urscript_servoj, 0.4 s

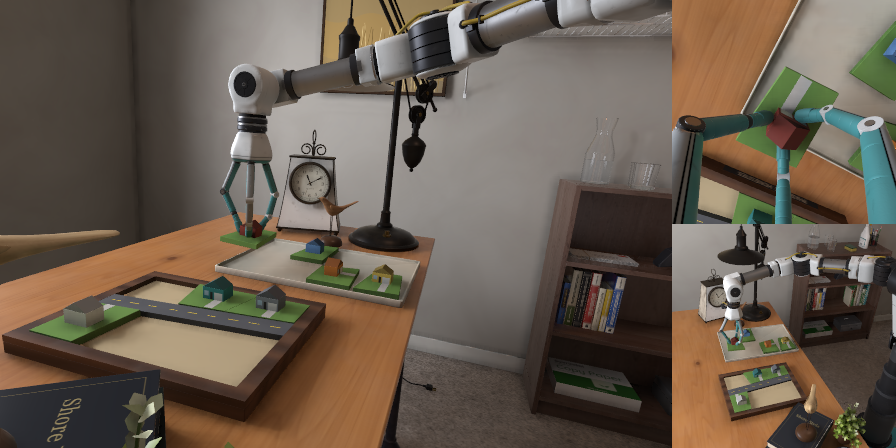R joints 81 55 -95 48 -86 75 2, 621 -517 91, 1 0 -100, -99 16 -1, 28, tips 0 -19 199, 18 10 199, -19 10 199. Torso joints 390. Base. Camera 312 265 297, 15 -96 -22, -98 -17 7
servoj([1.4206, 0.9656, -1.6656, 0.8454, -1.4952, 1.3155, 0.0331])
rq_move(214)
set_thumb([0.000, -0.019, 0.199])
set_index([0.018, 0.010, 0.199])
set_middle([-0.019, 0.010, 0.199])
set_torso([0.390])
set_base([0.000, 0.000, 0.0000])

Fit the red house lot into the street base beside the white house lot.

servoj([1.4978, 0.9099, -1.6766, 1.0933, -1.5756, 1.3852, 0.3372])
rq_move(236)
set_thumb([0.000, -0.014, 0.197])
set_index([0.009, 0.007, 0.196])
set_middle([-0.010, 0.006, 0.197])
set_base([0.000, 0.000, -0.0002])
